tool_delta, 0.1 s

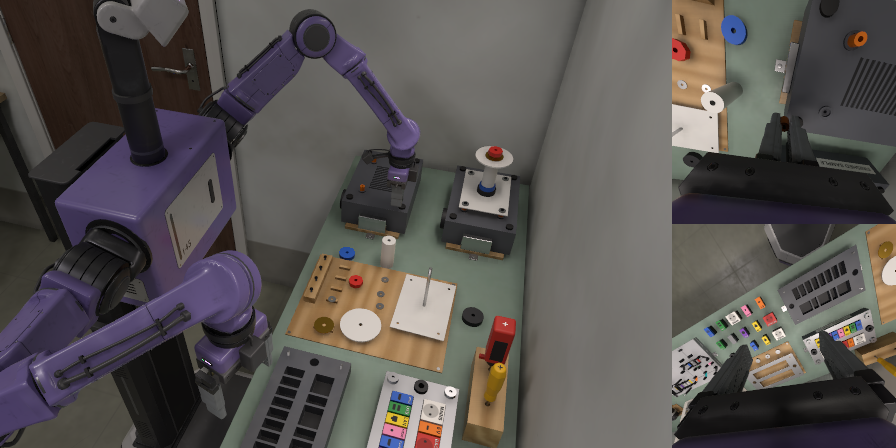R -133 719 459, 0 100 0, 55 0 83, 94. L 177 959 1182, 0 100 -1, 28 0 96, 13. Base. Camera 1092, 1 66 75, 100 -1 0

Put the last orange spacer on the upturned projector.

R500500500500500500500 L514558500499500500487 B500500500
